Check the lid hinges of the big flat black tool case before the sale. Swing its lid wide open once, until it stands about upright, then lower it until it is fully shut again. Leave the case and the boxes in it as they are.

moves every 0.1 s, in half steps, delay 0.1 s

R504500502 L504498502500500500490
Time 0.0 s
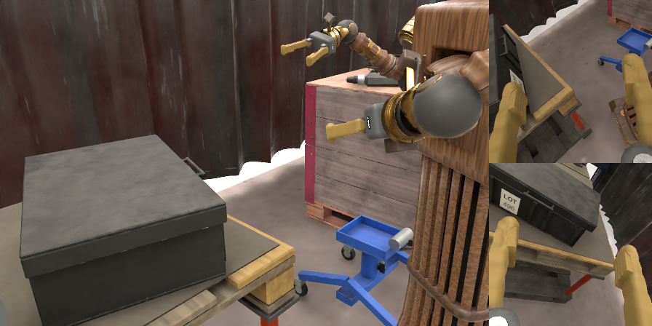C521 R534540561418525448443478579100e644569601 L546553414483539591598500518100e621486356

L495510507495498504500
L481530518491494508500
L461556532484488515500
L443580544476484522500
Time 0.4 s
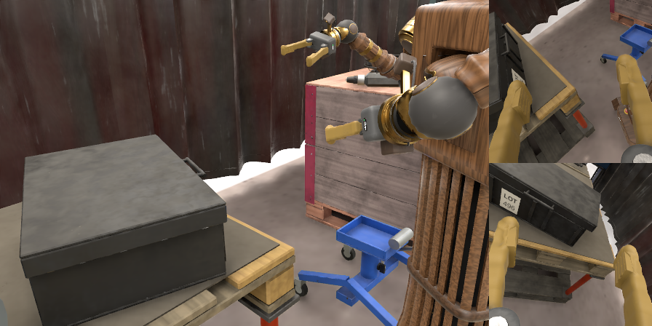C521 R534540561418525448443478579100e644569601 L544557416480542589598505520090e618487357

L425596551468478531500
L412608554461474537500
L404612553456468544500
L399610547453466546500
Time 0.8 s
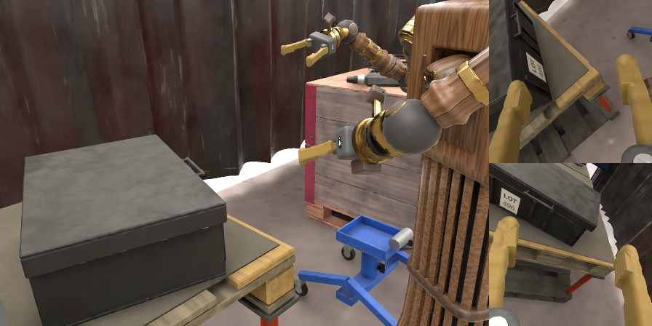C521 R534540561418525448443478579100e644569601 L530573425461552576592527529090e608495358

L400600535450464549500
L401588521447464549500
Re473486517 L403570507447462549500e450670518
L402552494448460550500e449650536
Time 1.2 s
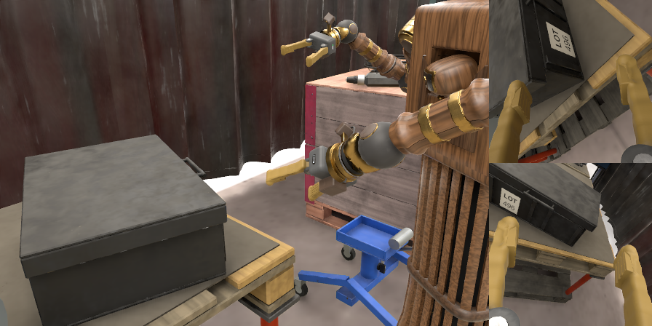C521 R534540561418525448443478579100e644569601 L513588430435556552575558532090e601520357

L405532485452462549500e451622548
R505498503 L410516478456466547500e450594556
L420502472463470540500e456570554
L432496470468476534500e461550550
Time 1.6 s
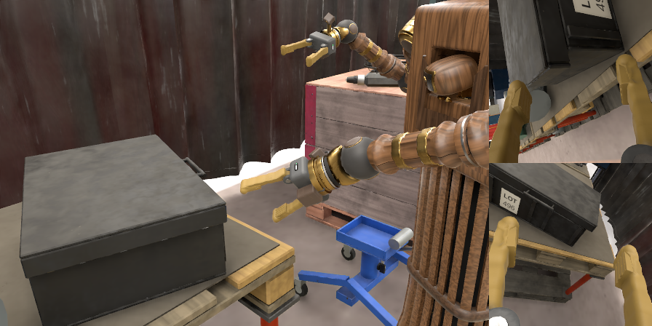C521 R534540561418525448443478579100e644569601 L498593427415547525553581526090e595536362

L450492476478482523500e469534541
L472494484
hold
hold
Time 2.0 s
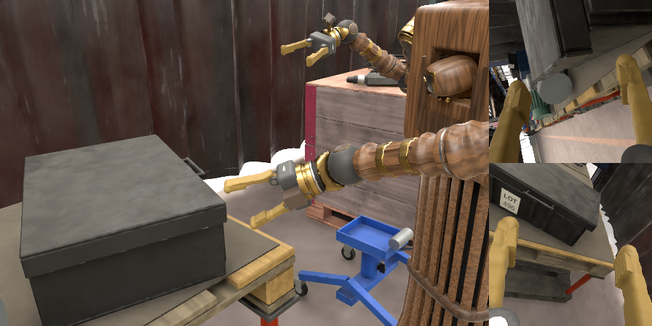C521 R534540561418525448443478579100e644569601 L492592424410540514543588521090e593539366

hold
hold
hold
hold
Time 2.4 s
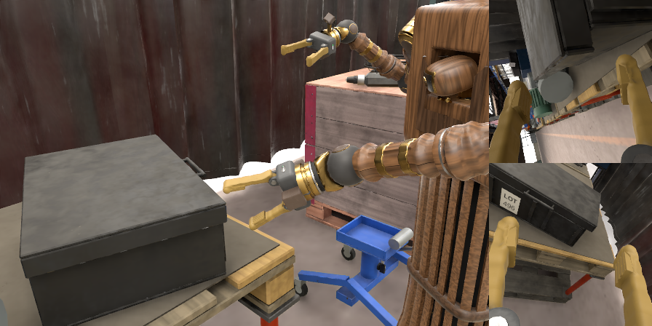C521 R534540561418525448443478579100e644569601 L492592424409540514542588521090e593539366

L504498502
L507498502
hold
hold
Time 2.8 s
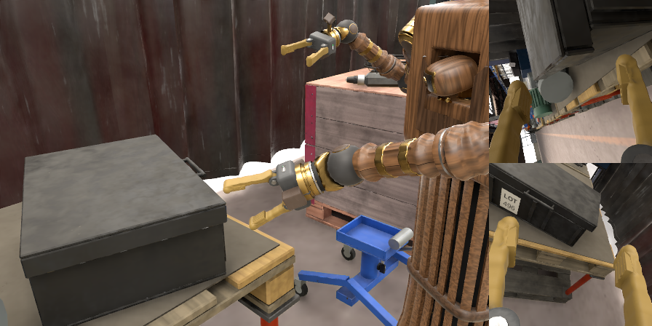C521 R534540561418525448443478579100e644569601 L492592424409540514542588521090e593539366

hold
L500500500
L483506504
L461516509
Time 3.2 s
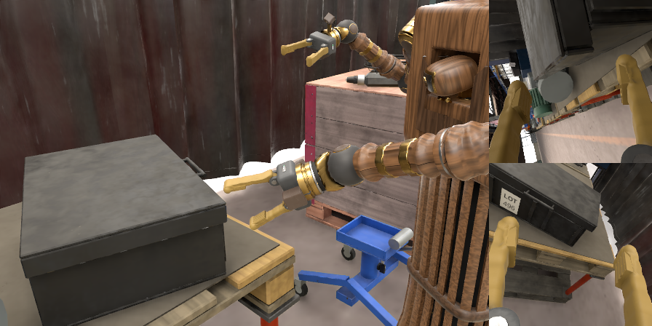C521 R534540561418525448443478579100e644569601 L491592424409540514542588521090e592539366

L443524513
R503498503 L437526515
L443524513
L454520510
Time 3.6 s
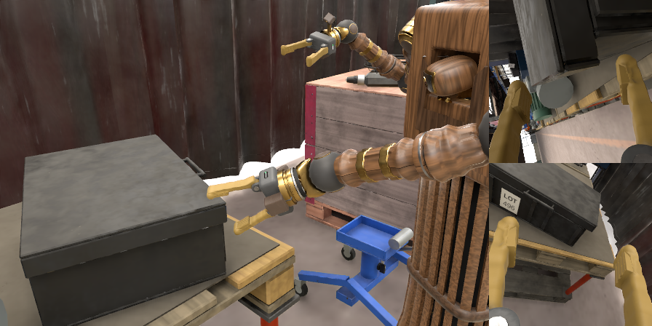C521 R534540561418525448443478579100e644569601 L480597426409540514542588521090e587542374

L471514506
hold
hold
hold
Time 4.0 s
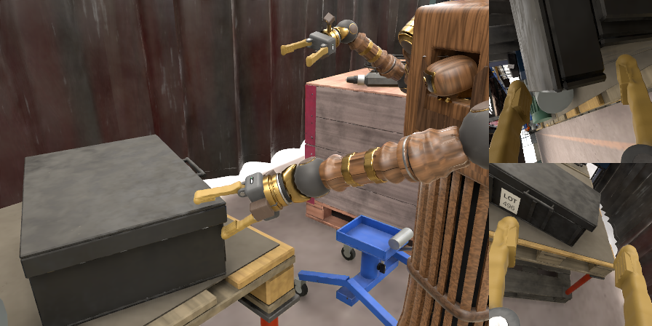C521 R534540561418525448443478579100e644569601 L477598426409540514542588521090e585543377

L504498502
hold
L504498502498500501468
hold
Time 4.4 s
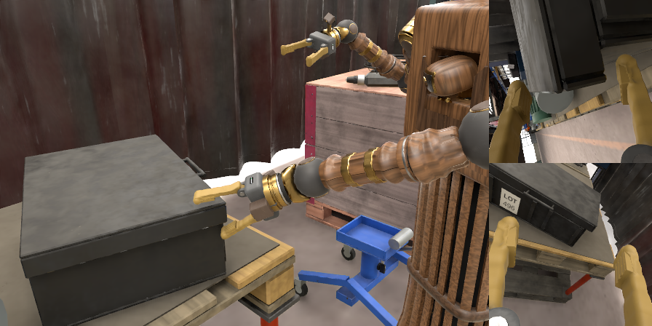C521 R534539561418525448443478579100e644569601 L477598427409540514542588521089e585543377

hold
hold
hold
hold
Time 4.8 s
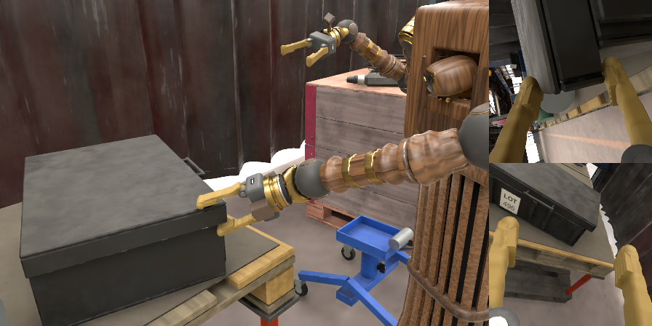C521 R534539561418525448443478579100e644569601 L477598427409538514541589520064e585544377

hold
L507496505502498496500
L513496510
L521498519502494496500
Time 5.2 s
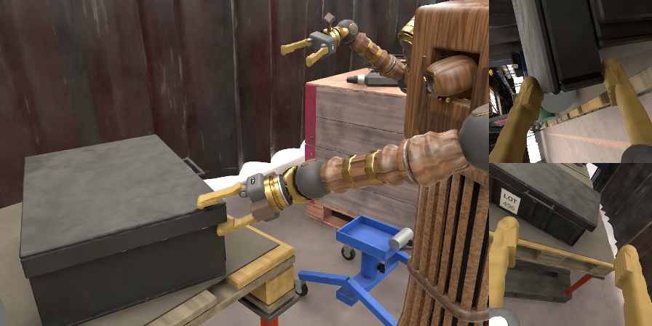C521 R534539561418525448443478579100e644569601 L477598427408538513540589520063e585544377

L530498530503492495500
L539500541506492495500
L544500547506490495500
L545500549505490493500
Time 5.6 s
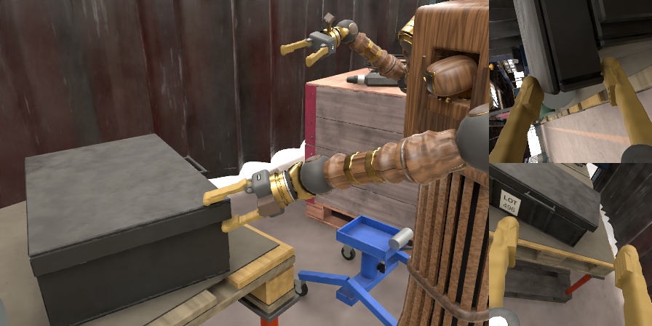C521 R534540561418525448443478579100e644569601 L481598431408537509538590522063e585545378

L545500546504488492500
L545500549505488493500
L547500552505488493500
L547500554505490493500
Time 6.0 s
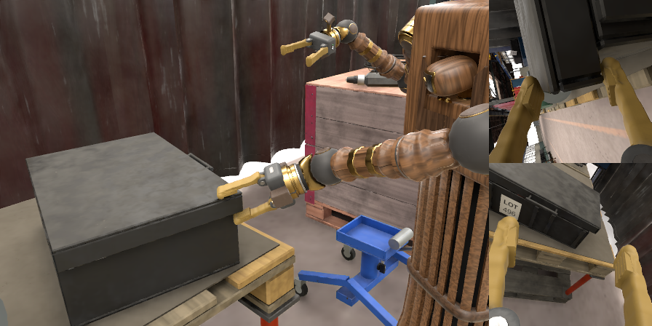C521 R534540561418525448443478579100e644569601 L487598438407537502536590524062e583546382

L549500553505490493500e486518540
L547502552505490493500e487522541
L547502552505490493500
L546502550505490493500
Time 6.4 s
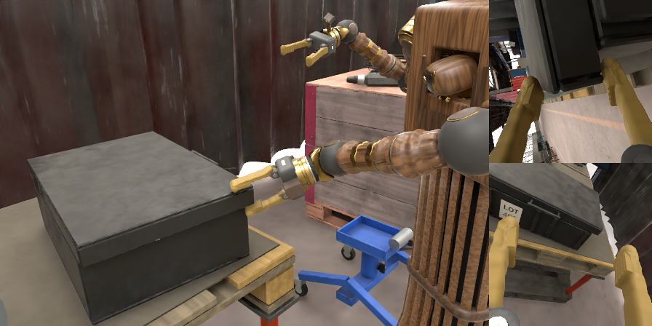C521 R534539561418525448443478579100e644569601 L494598445407537496534590527062e582549386

L544502547505492493500
L540500542503492495500
L535500536503494495500
L528500531503496495500
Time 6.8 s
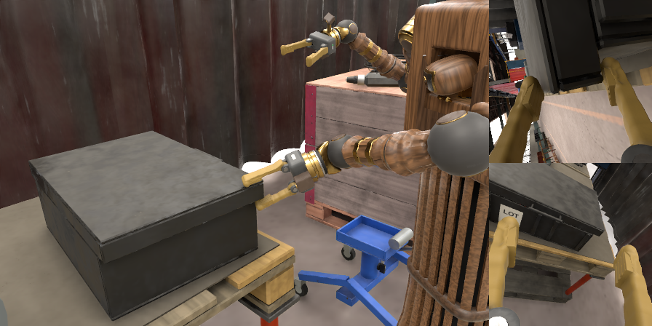C521 R534539561418525448443478579100e644569601 L499598451408537491533590530062e580551391

L522500526503498495500
hold
hold
hold
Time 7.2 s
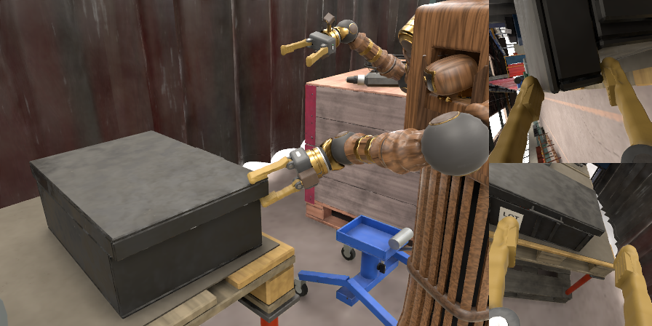C521 R534540561418525448443478579100e644569601 L501598453408537489533590530062e580552394

hold
L504496499500500500500
R505498503
hold
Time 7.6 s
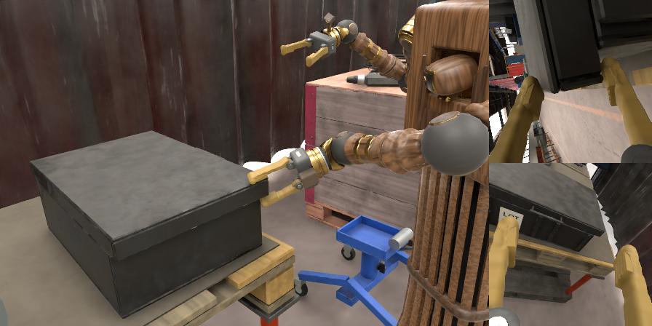C521 R534540561418525448443478579100e644569601 L501598453408537489532590530062e580552394

hold
L504496499502500499528
hold
hold
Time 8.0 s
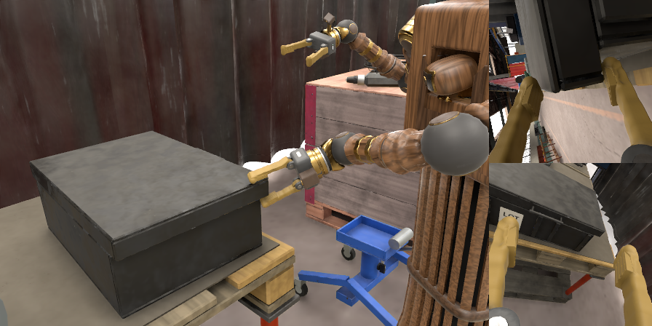C521 R534539561418525448443478579100e644569601 L501597453408536488532590530079e580552393

L504500502
hold
L501494502500502497500
L500484500501504494500
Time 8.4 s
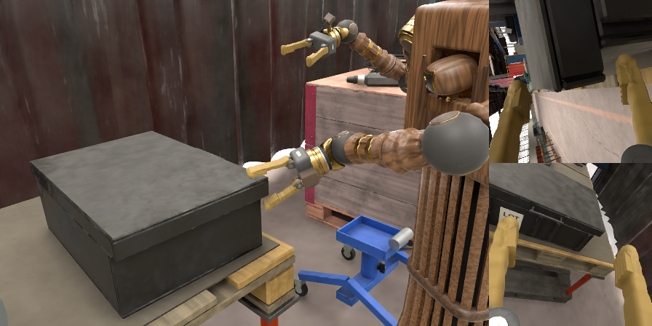C521 R534540561418525448443478579100e644569601 L501598453408537489533589531090e580552393

L499472498502506496500
L497460497
L497444497498502501500
L497422497495500504500
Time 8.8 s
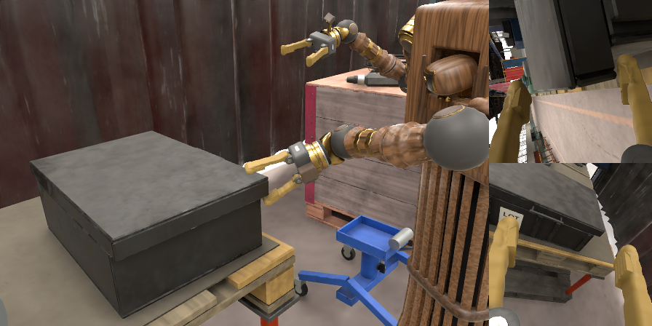C521 R534540561418525448443478579100e644569601 L501592453408539492535589530091e579548391

L494398492495500507500
L490378490494498508500
L480364485493498511500e491436492
L472354484492498512500e492434494
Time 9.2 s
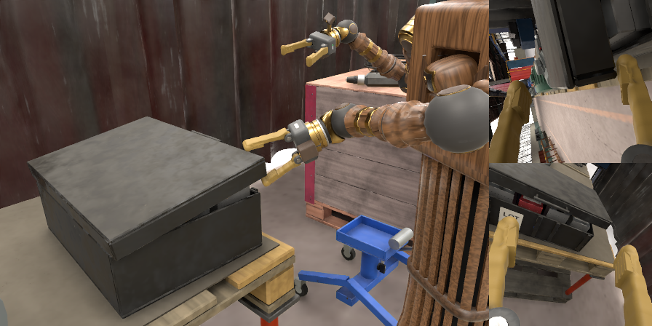C521 R534539561418525448443478579100e644569601 L500577452408537491534590527091e578538389

L462354479492498512500
L454354475492498512500
L449356469491498515500
L446358462491498515500
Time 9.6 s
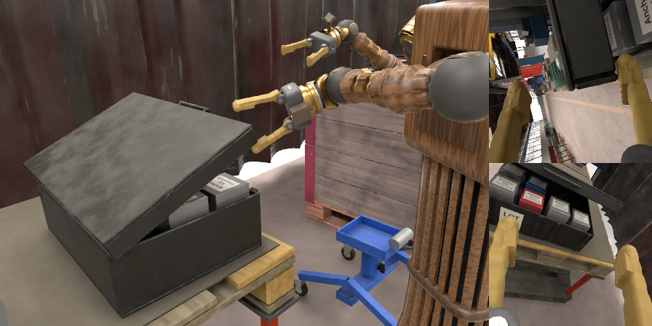C521 R534539561418525448443478579100e644569601 L494555449406532488529593523091e578526387

L442364454491498515500
L436368447492496512500e503454500
L431376440490498513500e504460499
L426382434490498513500e501464507
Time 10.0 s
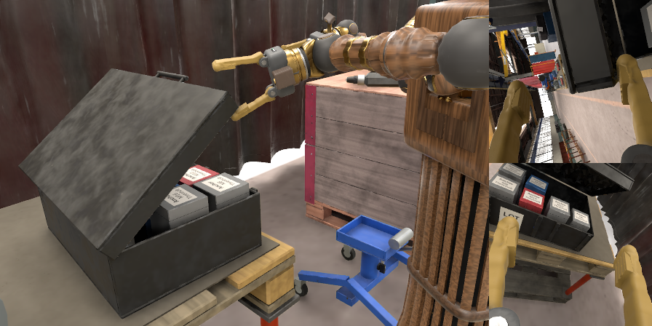C521 R534539561418525448443478579100e644569601 L484536441404526486523595519090e579516385

L419396427490498513500e499472511
L411408420490498513500e495486517
L405428412490498513500e491498523
L400444406490498513500
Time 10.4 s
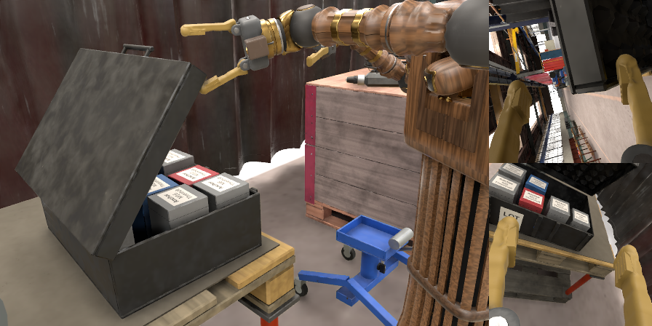C521 R534539561418525448443478579100e644569601 L468520429403519485517598514090e580511385

L399466402490498513500
L400484403490498513500
L408502410490498510500
L421516422492500509500
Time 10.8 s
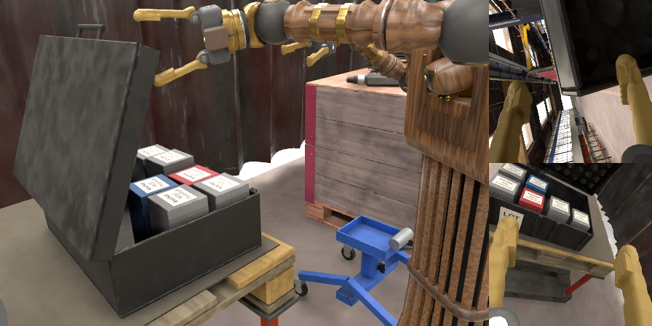C521 R534539561418525448443478579100e644569600 L454517416402513483511599510090e578512390

L443520443492502506500
L461524459494502505500
L481522474
L497522487497500503500
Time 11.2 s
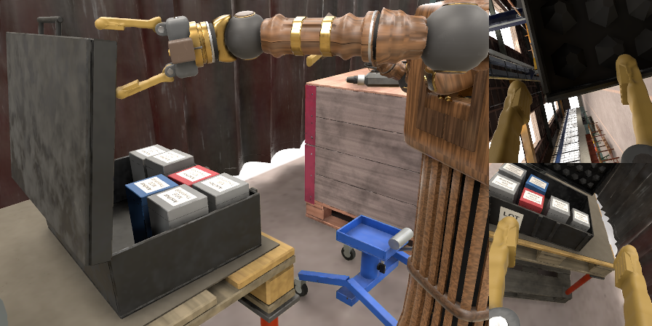C521 R534540561418525448443478579100e644569600 L444519408402509483508599507090e575515396

L508524504
L514526514497502503500
L516522520
L516514520498504501500
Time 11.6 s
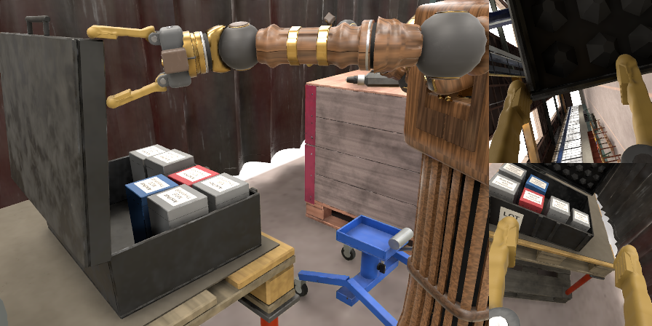C521 R534539561418525448443478579100e644569600 L443522406402507481506600505090e574517397

hold
hold
L523514525497504503500
L532518530494502505500
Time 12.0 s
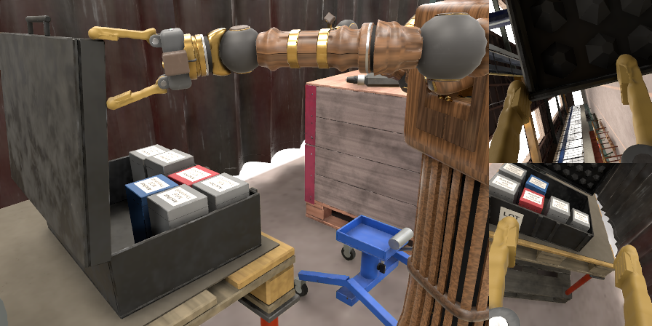C521 R534539561418525448443478579100e644569600 L444522406402506481505600504091e574517397

L549520538489502512500
L563526552485502517500
L578534568481502524500
L590544579476502527500
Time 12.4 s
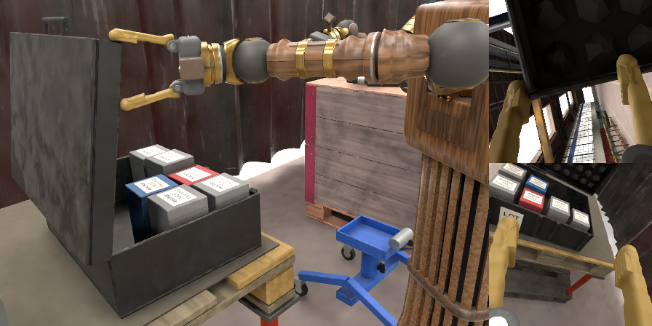C521 R534539561418525448443478579100e644569600 L451524412402496481496600497091e577521389

L596554586471504531500e500574497
L598562588470504532500
L600562591473504530500
L602560593479502522500
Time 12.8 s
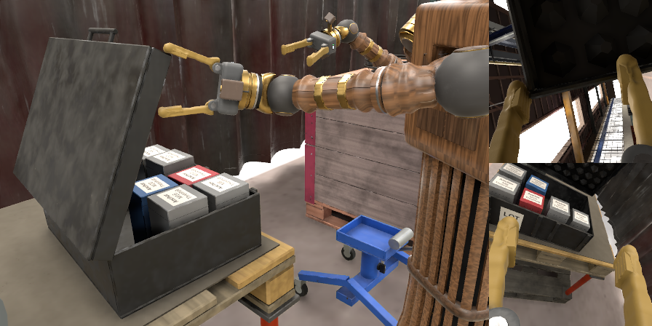C521 R534539561418525448443478579100e644568600 L467532425404475484478596482090e578530386

L597560591492502506500
L594558586507502489500
L589562574519502476500
L580564566526502468500
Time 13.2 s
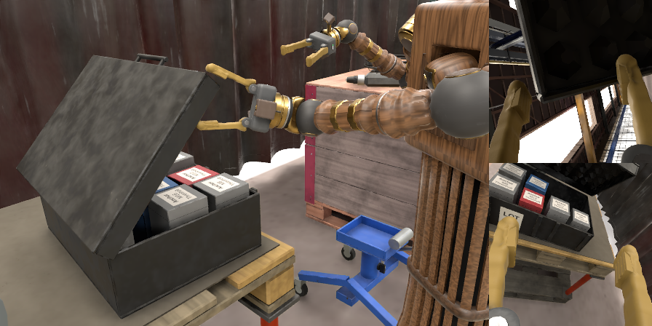C521 R534539561418525448443478579100e644568600 L481542439404476485479596483090e579536387

L573570561531502465500e498542520
L570576557532502463500
L567588551532502463500
L565594545532502463500
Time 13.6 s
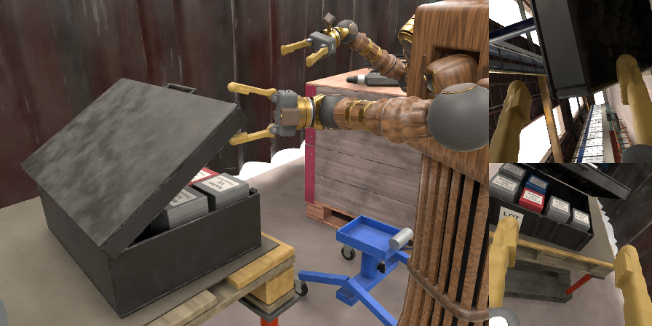C521 R534540561418525448443478579100e644569601 L491555447401499484499600500090e579542389

L559606537532502463500
L552612529531500465500
L539612520526500468500e516558510
L524606511521500472500e516554507
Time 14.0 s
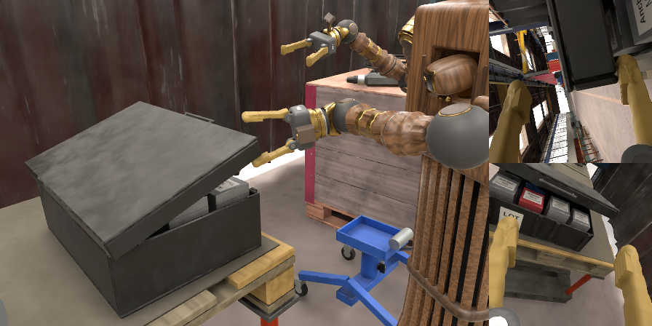C521 R534539561418525448443478579100e644569601 L499573452403520486518597516090e580550390

L515592506518502478500
L507576502515502483500
L506558501511500486500
L504546499508500488500
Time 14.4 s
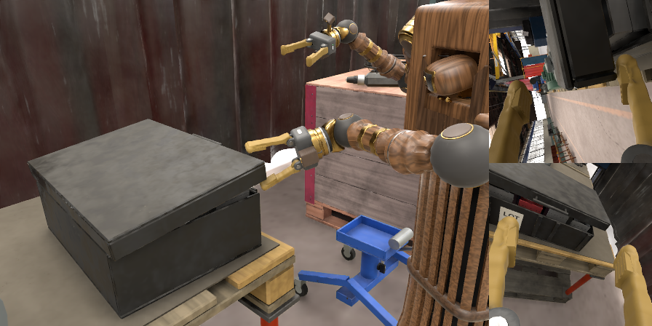C521 R534539561418525448443478579100e644569601 L500587453406533489529592526090e583556391

L504532499506500492500
L504526499505500493500
L503520500505500493500
L503518500
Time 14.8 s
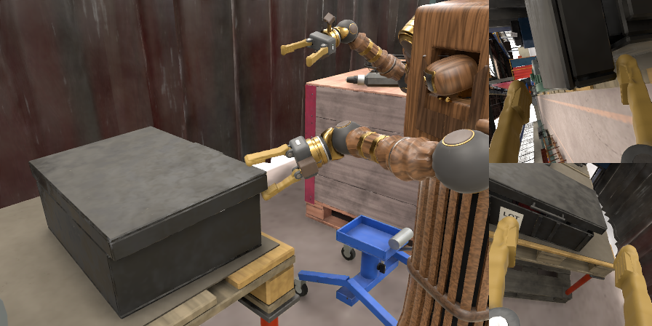C521 R534539561418525448443478579100e644569601 L500592453408537490533590529090e584558391

L503514500505500496500
L503514500505500496500
L503514500
L503516500
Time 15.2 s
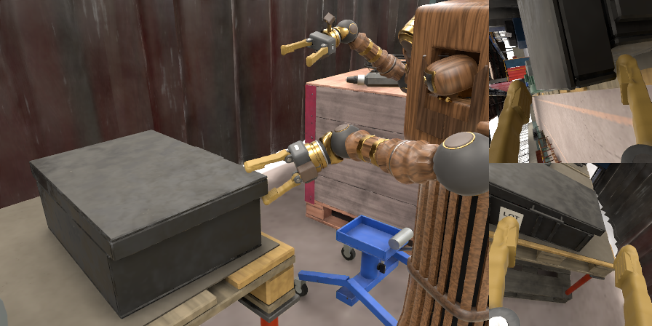C521 R534539561418525448443478579100e644569601 L500595453408539491535589530090e584559391

L503516500500500497500
L503518500
L503514500
hold
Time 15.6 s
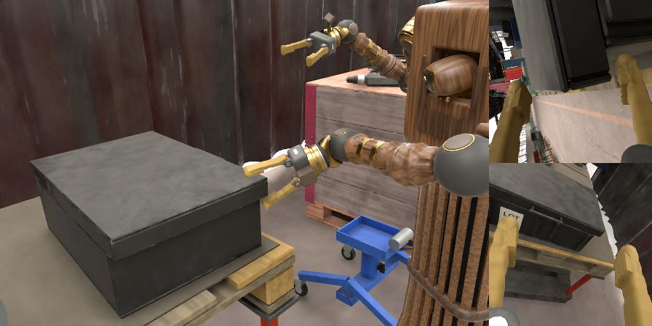C521 R534539561418525448443478579100e644569601 L500597453409540491536588531090e584560391

hold
hold
hold
L504500502500502500468
hold
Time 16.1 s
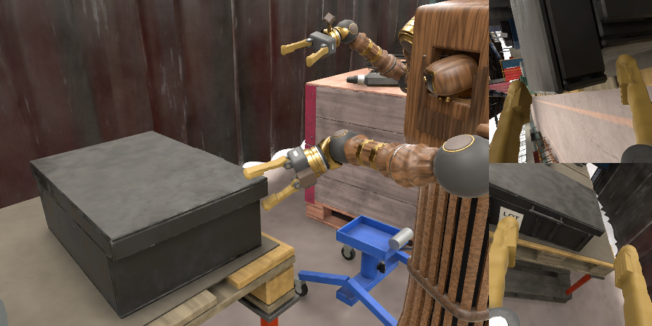C521 R534539561418525448443478579100e644569601 L500598453409540491536588531090e584560391

hold
hold
hold
hold
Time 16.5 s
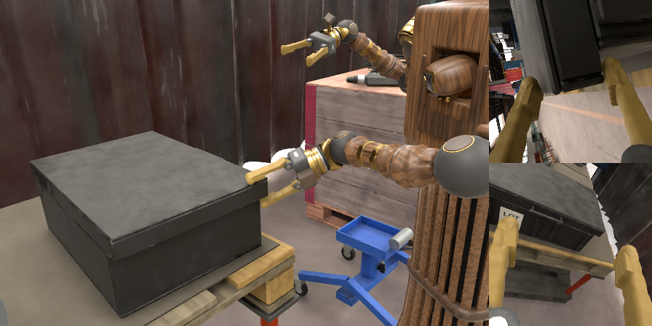C521 R534540561418525448443478579100e644569601 L500598453408539492535589530064e584560391

L499496496
L494496489
L488496482503504497500
L481496474503506497500
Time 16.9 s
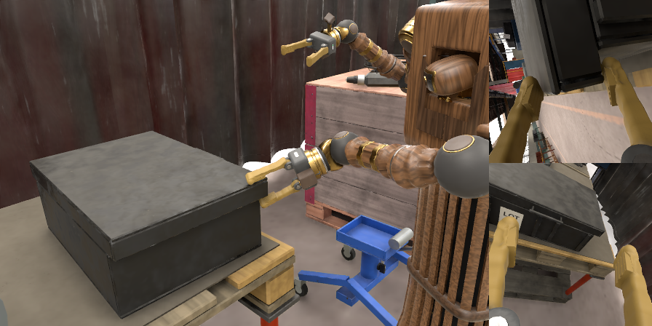C521 R534539561418525448443478579100e644569601 L500598452408539492535589529063e585560391

L476496468503506497500
L474496465503506497500
L471496459503508497500
L468496454503508497500e506490479
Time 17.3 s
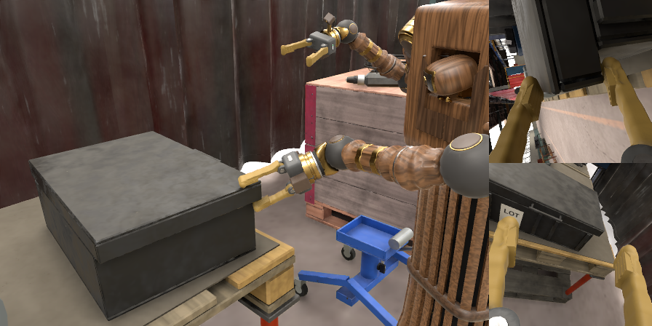C521 R534540561418525448443478579100e644569601 L495598448408538497536589527063e585558386

L465496451503510497500
L462496451503510497500
L462496451503510497500
L462496451503510497500
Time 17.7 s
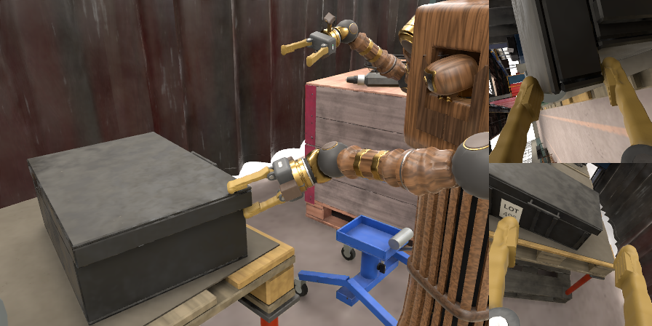C521 R534539561418525448443478579100e644569601 L489598441408538503538589525063e587556382

L462496451502508496500
L464496449502508496500
L466496453502508496500
L469496456503508497500
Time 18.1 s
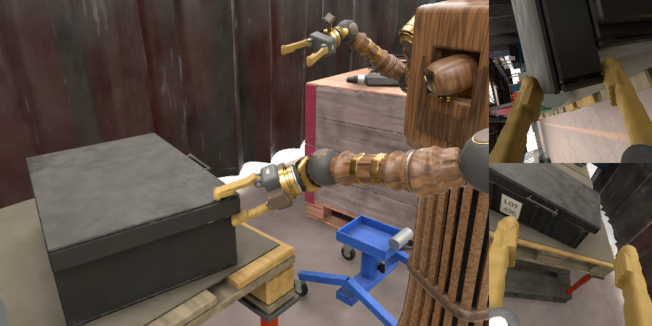C521 R534540561418525448443478579100e644569601 L483598434408539508540589522063e588553379

L471496459503508497500
L477496465503506497500
L480496472503504497500
L485498479503504497500
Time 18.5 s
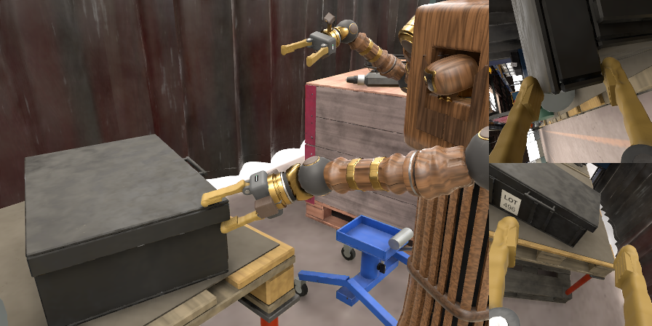C521 R534540561418525448443478579100e644569601 L478598428409538513540589520063e588551377

L492498484
hold
hold
L503498495502498496500
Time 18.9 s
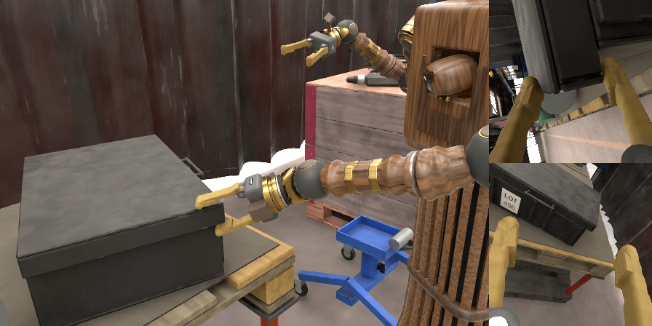C521 R534540561418525448443478579100e644569601 L477598426409538515540589520063e588551377

hold
hold
hold
L506498501500500500500
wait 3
